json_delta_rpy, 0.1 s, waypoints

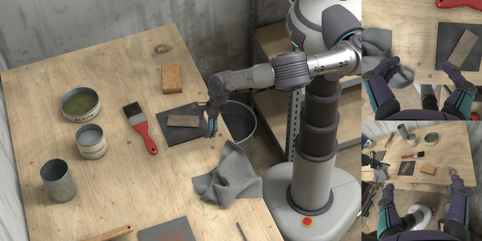R 237 -270 313, 75 27 -60, 19 -96 -19, 83, tips 0 -50 96, 8 49 97, -8 49 97. L 434 96 100, 37 -1 -93, -4 -100 0, 62, tips 0 37 91, 8 -36 92, -8 -36 91. Camera 730 1176 1436, -14 -64 -76, -95 31 -9

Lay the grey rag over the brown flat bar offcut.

{"right": {"position": {"x": -0.2, "y": 0.3, "z": 0.4}}, "left": {"position": {"x": -8.5, "y": 25.9, "z": -2.7}, "rotation": {"roll": 0.1, "pitch": 0.2, "yaw": -1.6}, "thumb": {"thumb_x": 0.0, "thumb_y": 0.5, "thumb_z": -0.2}, "index": {"index_x": 0.0, "index_y": 0.6, "index_z": 0.3}, "middle": {"middle_x": 0.0, "middle_y": 0.0, "middle_z": 0.4}}}
